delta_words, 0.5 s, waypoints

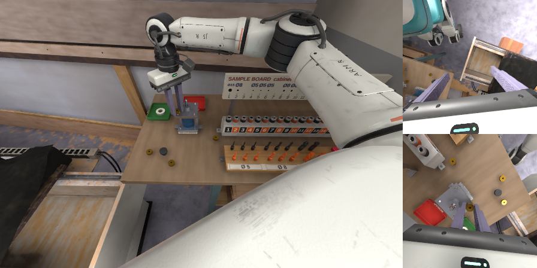R -98 349 417, 0 100 0, -73 0 -69, 24. L -384 144 9, 0 100 0, -89 0 -45, 128. Base. Head -26 50. Camera 489, 0 77 64, 100 0 0

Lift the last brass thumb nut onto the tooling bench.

R up 35 near 1 tipaway 0 close 24 L right 0 B500500500
